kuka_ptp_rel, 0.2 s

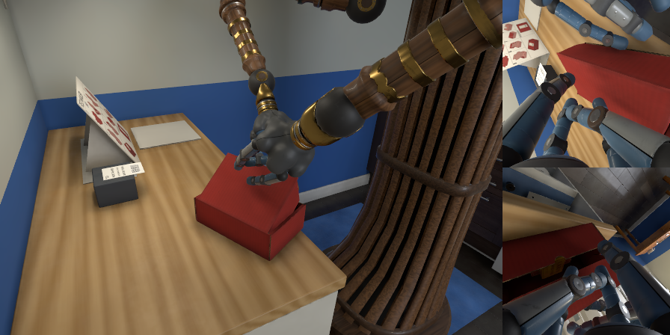R joints 41 103 -135 128 0 -8 78, 528 -21 976, 14 69 -71, 14 69 71, 0, tips 0 28 160, 32 5 190, 0 34 189, -36 2 190. L joints 42 108 -129 116 10 8 137, 638 31 1044, 15 -74 -66, -93 11 -34, 0, tips 0 -28 160, 32 -5 189, -1 -35 190, -32 -3 190. Torso joints 417. Base. Camera 950 608 1382, -41 -79 -46, -89 46 1

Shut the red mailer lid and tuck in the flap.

L: PTP_REL {A1 -2.20, A2 2.17, A3 -0.24, A4 4.13, A5 4.58, A6 -6.87, A7 4.73}
